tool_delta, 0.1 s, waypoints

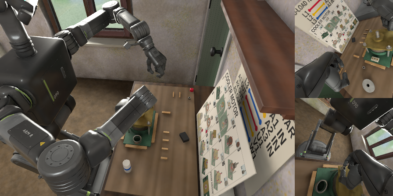R -108 639 512, 6 99 10, -81 0 59, 4, tips 18 32 106, 19 58 108, 7 44 74, -10 40 66, -22 40 59. L 20 580 742, 0 100 0, -73 0 69, 9, tips 17 -30 106, 18 -64 108, 6 -43 74, -10 -40 66, -22 -39 60. Base. Camera 744, -2 70 71, 100 3 0

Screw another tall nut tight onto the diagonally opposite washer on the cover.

R500499500500500501496t500507497i501493497m500500496r500500496l501500497 L500499500500500500501t500500500i500499501m500500499r500500500l501500500 B500500500
